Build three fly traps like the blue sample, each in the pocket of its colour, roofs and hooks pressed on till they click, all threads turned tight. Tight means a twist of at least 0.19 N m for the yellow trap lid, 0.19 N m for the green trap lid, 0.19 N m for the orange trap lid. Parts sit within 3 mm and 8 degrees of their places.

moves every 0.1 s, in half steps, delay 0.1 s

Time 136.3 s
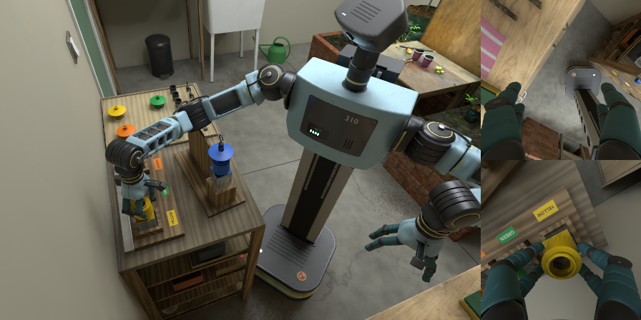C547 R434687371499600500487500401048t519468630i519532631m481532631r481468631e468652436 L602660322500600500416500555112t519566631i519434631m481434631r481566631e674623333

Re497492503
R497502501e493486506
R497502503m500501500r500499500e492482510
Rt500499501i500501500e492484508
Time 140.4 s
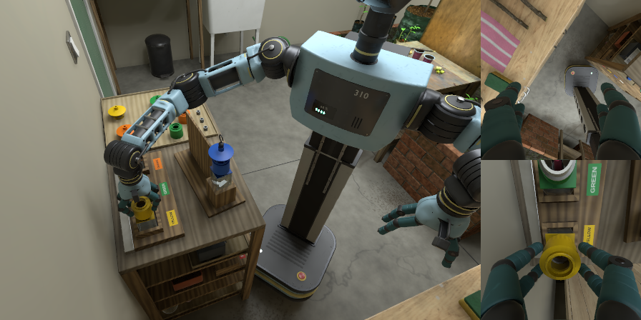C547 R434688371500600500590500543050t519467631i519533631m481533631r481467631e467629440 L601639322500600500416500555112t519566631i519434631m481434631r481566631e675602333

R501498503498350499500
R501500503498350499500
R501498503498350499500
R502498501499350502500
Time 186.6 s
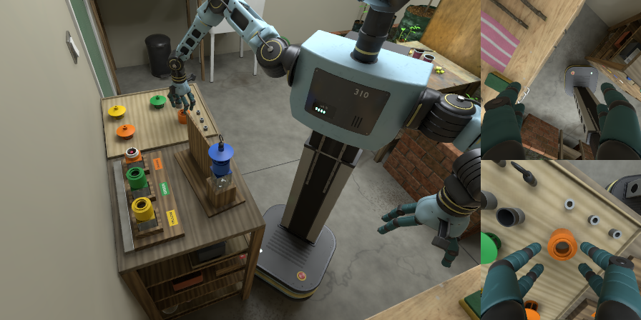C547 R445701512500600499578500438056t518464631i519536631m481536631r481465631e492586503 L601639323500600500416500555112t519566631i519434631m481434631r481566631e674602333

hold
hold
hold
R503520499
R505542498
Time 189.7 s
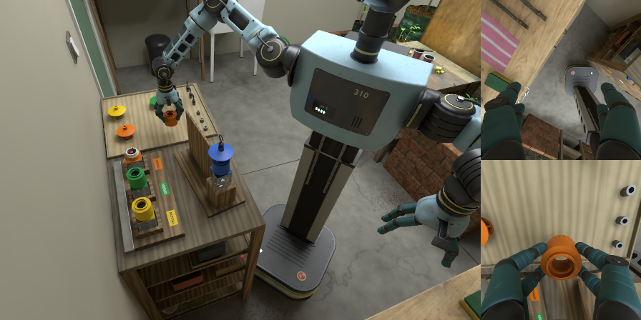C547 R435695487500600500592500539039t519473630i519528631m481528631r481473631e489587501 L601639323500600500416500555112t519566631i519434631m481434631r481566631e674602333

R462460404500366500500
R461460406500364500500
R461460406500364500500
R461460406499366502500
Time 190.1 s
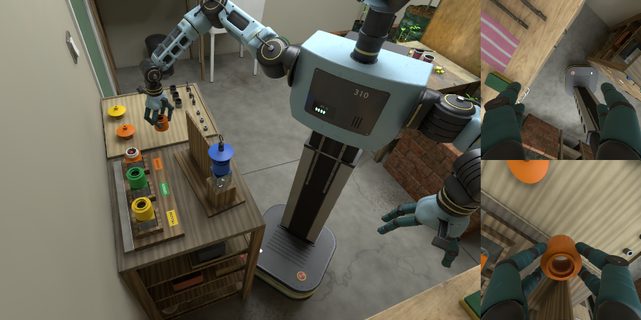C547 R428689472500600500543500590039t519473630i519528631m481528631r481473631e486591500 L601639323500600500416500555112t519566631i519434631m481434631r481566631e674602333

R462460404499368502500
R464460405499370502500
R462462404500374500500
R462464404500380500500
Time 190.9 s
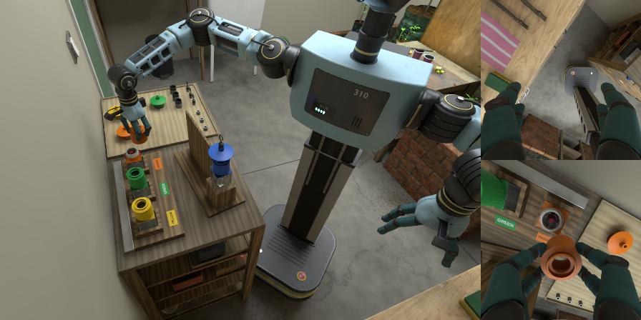C547 R415679442500600500423500564039t519473630i519528631m481528631r481473631e474601488 L601639323500600500416500555112t519566631i519434631m481434631r481566631e675602333

R479500441499434502500
R487510462499458502500
R493516475
R496518488
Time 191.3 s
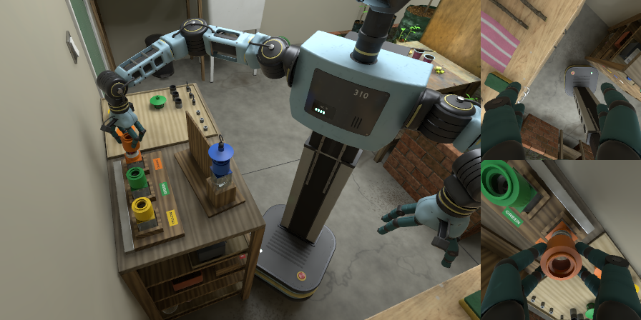C547 R411679433500600500406500534039t519473630i519528631m481528631r481473631e469606481 L601639322500600500416500555112t519566631i519434631m481434631r481566631e675602333

R500516496
hold
hold
hold
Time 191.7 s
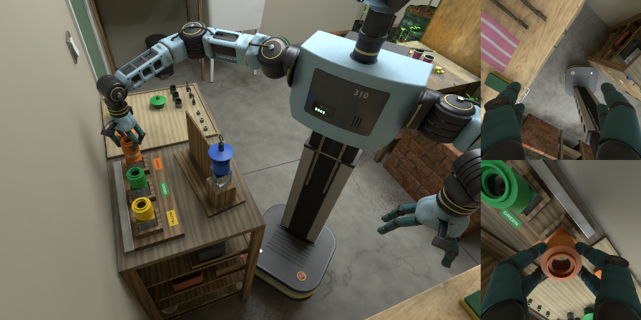C547 R410681431500600500405500532039t519473630i519528631m481528631r481473631e468608479 L601639323500600500416500555112t519566631i519434631m481434631r481566631e675602333

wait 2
R502500501
R502502501
R500504500
R502508501
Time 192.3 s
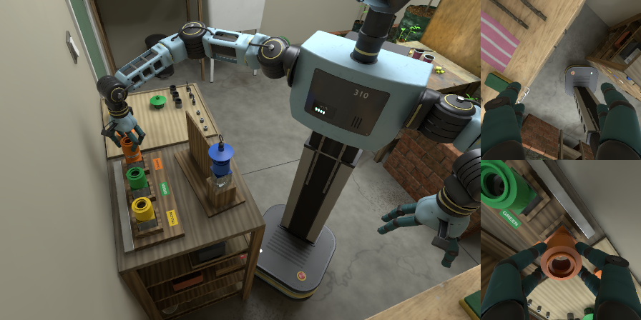C547 R410682431500600500405500532039t519473630i519528631m481528631r481473631e468608479 L601639323500600500416500555112t519566631i519434631m481434631r481566631e675602333

R502510501
R502512501
R502514501
R502514501
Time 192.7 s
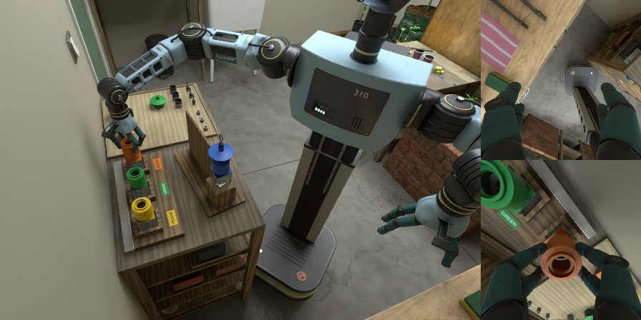C547 R410684431500600500405500532039t519473630i519528631m481528631r481473631e468609478 L601639323500600500416500555112t519566631i519434631m481434631r481566631e675602333

R502514501
R502512501
R504510502
R504510502
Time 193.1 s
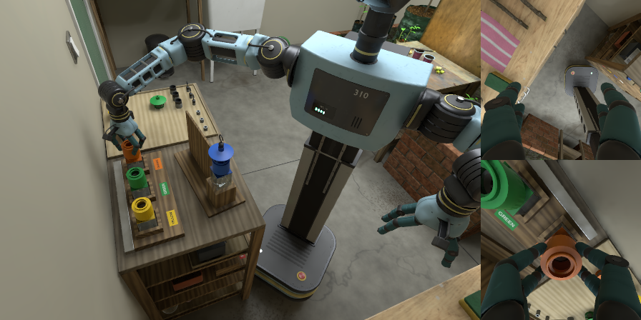C547 R410686431500600500405500532039t519473630i519528631m481528631r481473631e468609478 L601639323500600500416500555112t519566631i519434631m481434631r481566631e675602333

R502510501
R502510501
R502498501
hold
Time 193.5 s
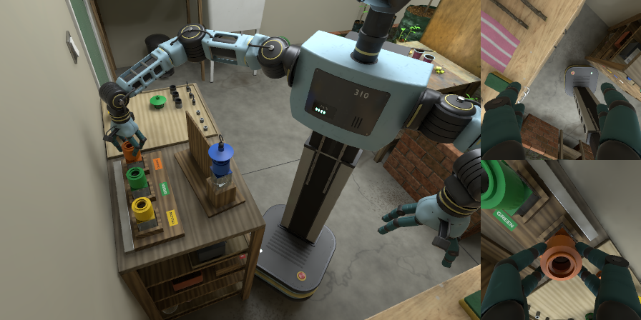C547 R410687431499600500405500533039t519473630i519528631m481528631r481473631e468610477 L601639323500600500416500555112t519566631i519434631m481434631r481566631e675602333

hold
hold
Ri501479494m501479493r501521493
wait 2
R503498499500532500500
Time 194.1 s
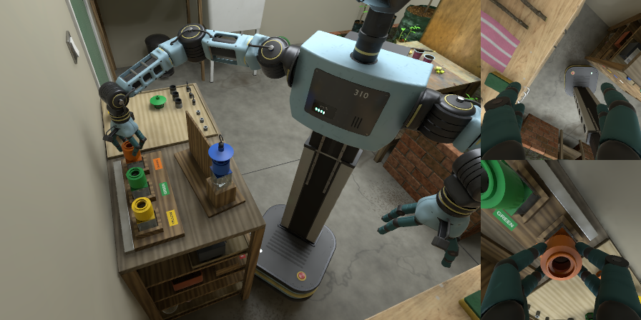C547 R410687431500600500405500532039t519473630i519528631m481528631r481473631e468610477 L601639323500600500416500555112t519566631i519434631m481434631r481566631e675602333

R503500499500574500500
R502500501498614499500i501479494m501478493r501521493
R502500501498636499500
R502500501498644499500
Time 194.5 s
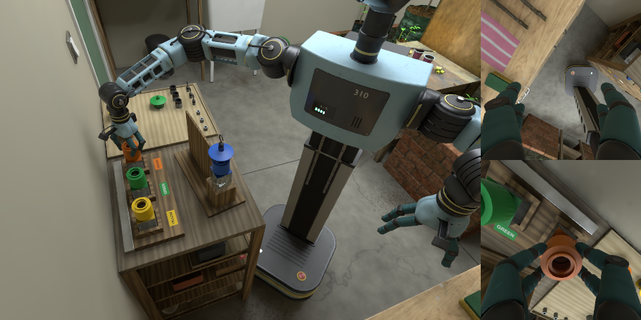C547 R410687431500600500419500559039t519473630i519528631m481528631r481473631e468610477 L601639323500600500416500555112t519566631i519434631m481434631r481566631e675602333

R502500501500648500500
R502500501500650500500
R504500502500650500500
R504500502499650502500
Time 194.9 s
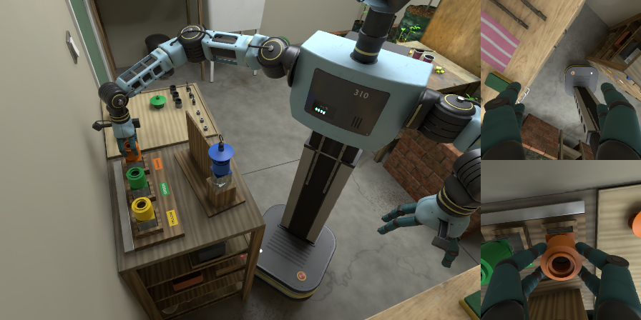C547 R410687431500600500484500599039t519473630i519528631m481528631r481473631e468610477 L601639323500600500416500555112t519566631i519434631m481434631r481566631e675602333

R504500502499650502500
R502500501500650500500i501478493m501477492r501522492
R502500501498648499500
R502500501498648499500
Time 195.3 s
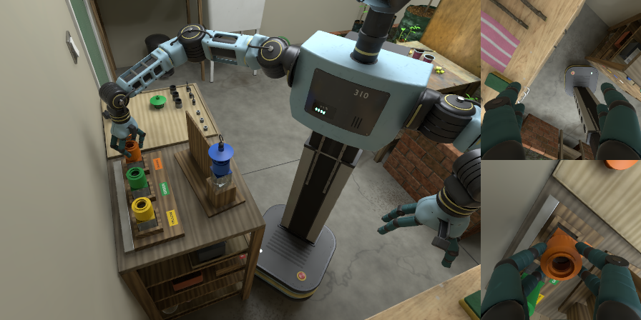C547 R410687431500600500561500579039t519473630i519528631m481528631r481473631e468610477 L601639323500600500416500555112t519566631i519434631m481434631r481566631e675602333

R502500501500650500500t500514497i501477493m501476492r501523492
R502500501500650500500i501476492m501476491r501524491
R502500501500650500500
R502500501500650500500i501477493m501476492r501524492
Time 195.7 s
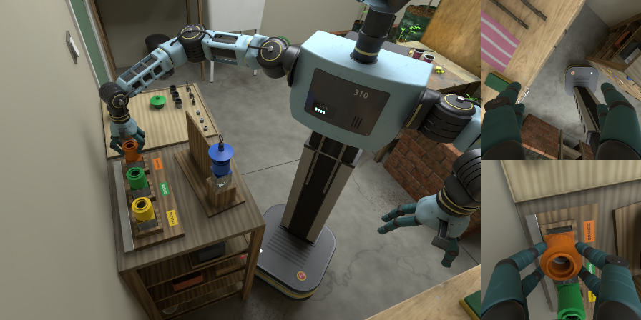C547 R410688431500600500599500511039t519473630i519528631m481527631r481473631e468610477 L601639323500600500416500555112t519566631i519434631m481434631r481566631e675602333

R502500501500650500500i501477493m501477492r501524492
R504500502498650499500
R504500502498648499500i501478493m501478492r501523492
R504500502498648499500t499513497i501478494m501478493r501523493
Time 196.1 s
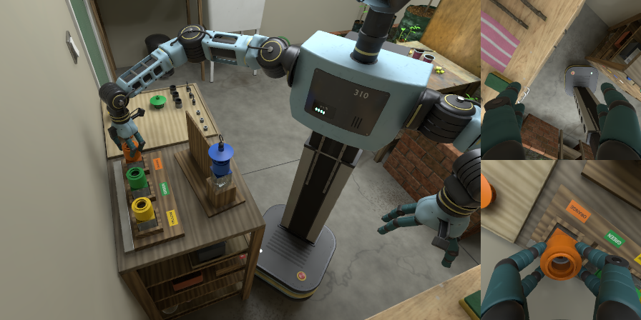C547 R410688431500600500577500436039t519473631i519528631m481527630r481473630e468610477 L601639323500600500416500555112t519566631i519434631m481434631r481566631e675602333

R502500501500648500500t499512497i501480494m501480494r501521493
R502500501500636500500t500505499i500491498m500491498r500510498
R502500501500614500500t500499500i500501500m500501500r500499500
R502500501500580500500t500497500i500503500m500502500r500497500
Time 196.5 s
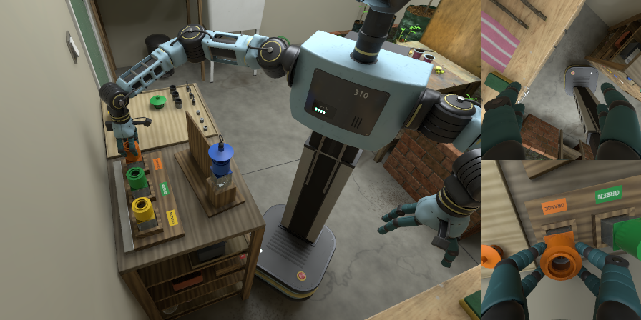C547 R410688431500600500509500400040t519472631i519528631m481528630r481473631e468610477 L601639323500600500416500555112t519566631i519434631m481434631r481566631e675602333

R502500501498546499500t500496500i500504500m500504500r500496500
hold
hold
R504498502500502500500t500499500
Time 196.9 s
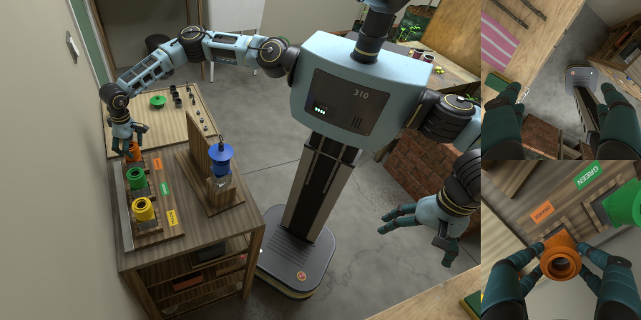C547 R410688431500600500475500403047t519468631i519532631m481531630r481469631e468610477 L601639323500600500416500555112t519566631i519434631m481434631r481566631e675602333

Rt500499500m500501500r500498500
hold
R502498501i500501500
R502498501500468500500m500501500
R500498500500422500500m500501501
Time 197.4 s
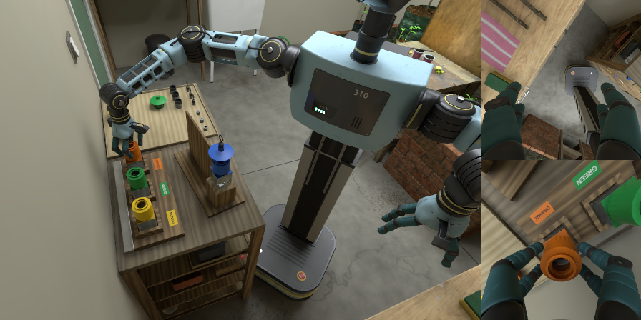C547 R410688431500600500474500404049t519467631i519533631m481532630r481467631e468610477 L601639323500600500416500555112t519566631i519434631m481434631r481566631e675602333

R502498501500382500500
R502496501500360500500
R502496501500350500500
R501498503501348503500
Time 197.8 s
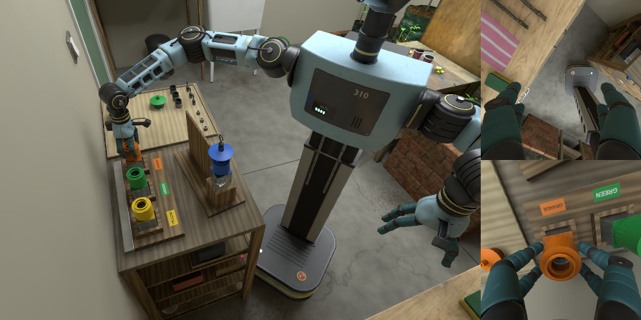C547 R410688431500600500523500403050t519467631i519533631m481533631r481467631e468611477 L601639323500600500416500555112t519566631i519434631m481434631r481566631e675602333

R502498501501346503500
R502498501499346502500
R502498501500346500500
R502498501500346500500
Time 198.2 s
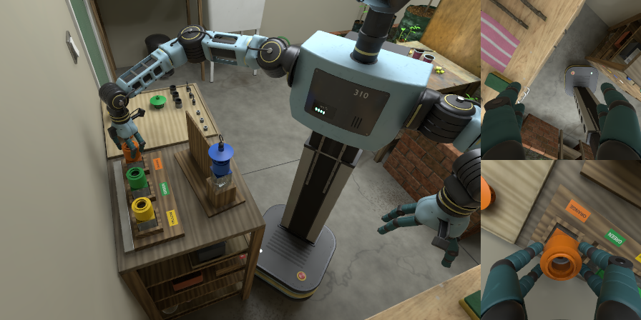C547 R410688431500600500587500451050t519467631i519533631m481533631r481467631e468611477 L601639323500600500416500555112t519566631i519434631m481434631r481566631e675602333

R502498501502346501500
R504498502502346501500
R504498502502346501500
R504498502500346500500
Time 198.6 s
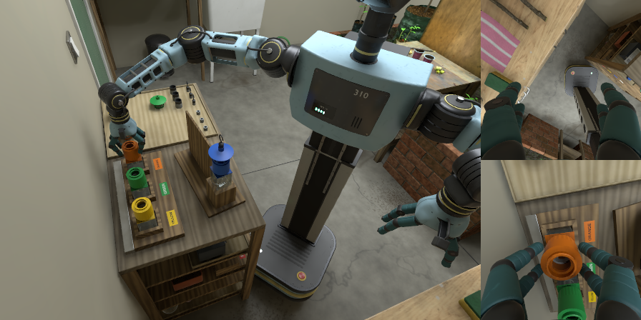C547 R410688431500600500595500532050t519467631i519533631m481533631r481467631e468611477 L601639323500600500416500555112t519566631i519434631m481434631r481566631e675602333

R502498501500346500500
R502498501500346500500
R502498501499346502500
R502500501499346502500
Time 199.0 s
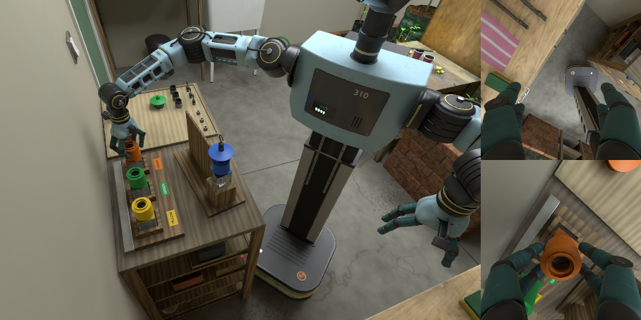C547 R410688431500600500540500591050t519467631i519533631m481533631r481467631e468611477 L601639323500600500416500555112t519566631i519434631m481434631r481566631e675602333

R501498503500346500500
R503498503500346500500
R504498502500346500500
R502498501500346500500
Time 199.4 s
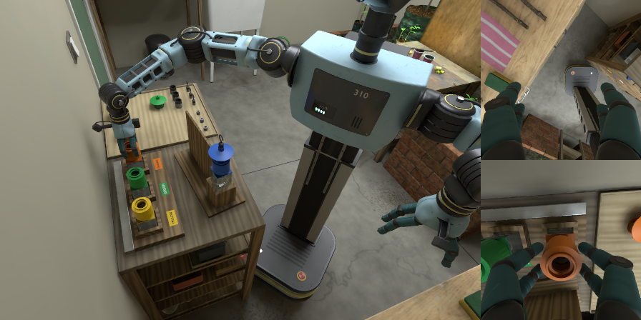C547 R410688431500600500460500591050t519467631i519533631m481533631r481467631e468611477 L601639323500600500416500555112t519566631i519434631m481434631r481566631e675602333

R502498501500346500500
R502498501500346500500
R502498501500362500500
R502498501500384500500t500502501i500498501m500497500r500502501
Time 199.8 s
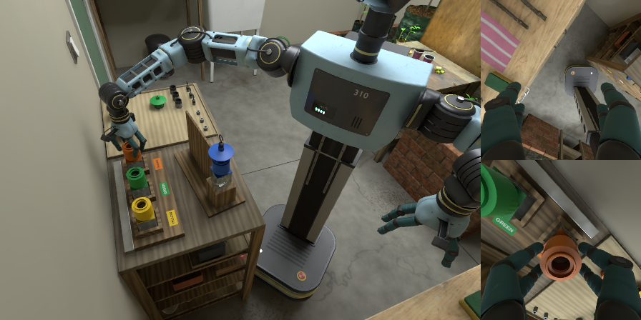C547 R410688431500600500405500532050t519467631i519533631m481533631r481467631e468611477 L601639323500600500416500555112t519566631i519434631m481434631r481566631e675602333

R502500501500418500500t500505501i500495501m500495500r500505501
R504500502500448500500r500505500
Rt500504500i500495500m500495500r500505500
R502498501500488500500t500508498i500488497m500487497r500513497
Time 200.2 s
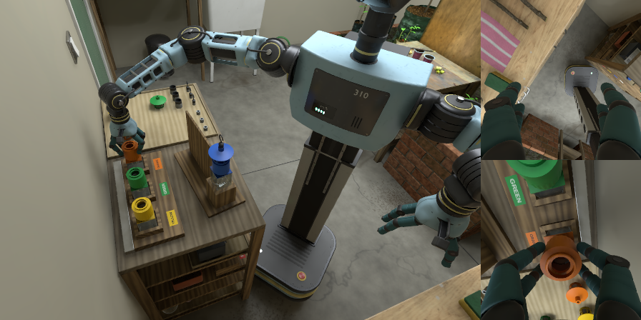C547 R410688431500600500402500480043t519471632i519530631m481530631r481470631e468611477 L601639323500600500416500555112t519566631i519434631m481434631r481566631e675602333

Rt499518494i500472490m500472490r500528490
Rt499523491i500465485m500464485r500536485
Rt499519494i500471489m500469488r500530489
Rt499515495i500475491m500473490r500525491
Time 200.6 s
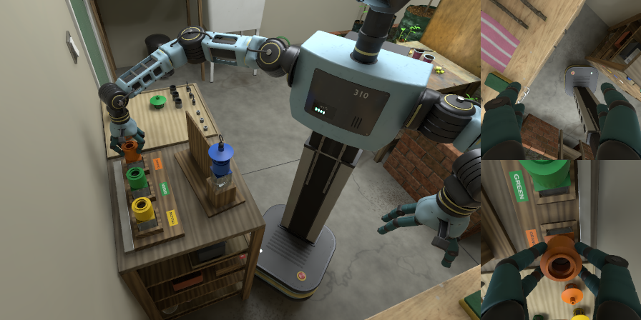C547 R410688431500600500403500475037t519474630i519527631m481528631r481473630e468611477 L601639323500600500416500555112t519566631i519434631m481434631r481566631e675602333

Rt499513496i500478493m500476492r500522493
Rt499512497i500479494m500478493r500521494
hold
R504498500r500521494
Ri500480494
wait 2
R504498502500542500500
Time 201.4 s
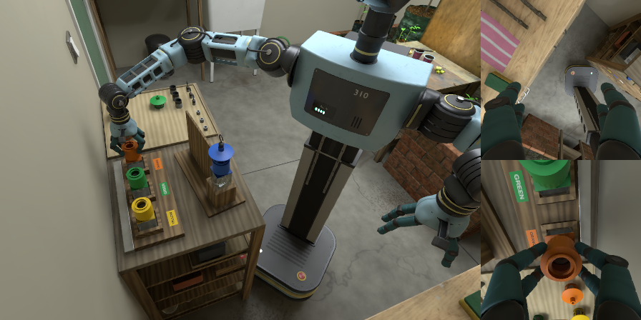C547 R410688431500600500403500475038t519473630i519527631m481528631r481472631e468611477 L601639323500600500416500555112t519566631i519434631m481434631r481566631e675602333

R502498501500586500500
R502498501500620500500
R502498501500636500500
R504498502499640502500
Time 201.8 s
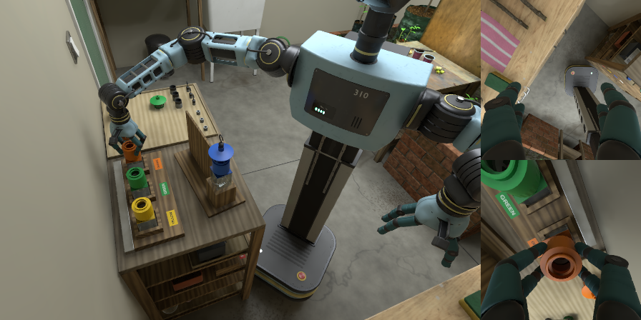C547 R410688431500600500402500517038t519473630i519527631m481528631r481472631e468611477 L601639323500600500416500555112t519566631i519434631m481434631r481566631e675602333

R504498502499644502500
R504498502499644502500
R502498501498644499500
R502498501498644499500
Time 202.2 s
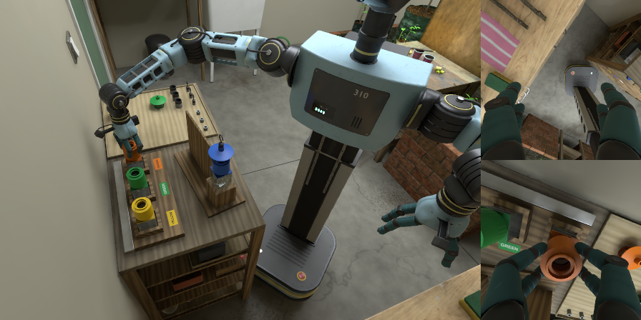C547 R410688431500600500441500581038t519473630i519527631m481528631r481472631e468611477 L601639323500600500416500555112t519566631i519434631m481434631r481566631e675602333

R503498499498644499500
R503500499500644500500
R504500500500642500500
R504500502500642500500
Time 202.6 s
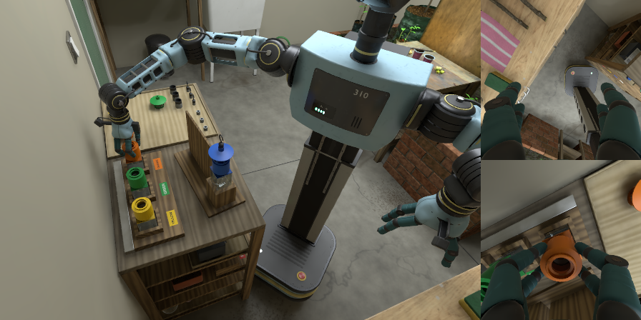C547 R410688431500600500515500599038t519473630i519527631m481528631r481472631e468611477 L601639323500600500416500555112t519566631i519434631m481434631r481566631e675602333

R502498501500644500500
R502498501500644500500
R502498501500644500500
R502498501500644500500
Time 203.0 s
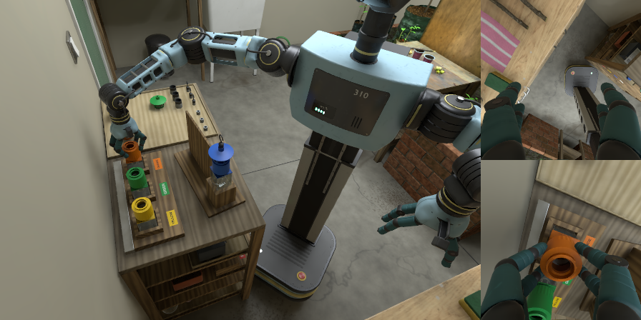C547 R410688431500600500580500560038t519473630i519527631m481528631r481472631e468612477 L601639323500600500416500555112t519566631i519434631m481434631r481566631e675602333

R502498501500644500500
R502498501500644500500e498494499
R504498502500644500500
R502498501500644500500
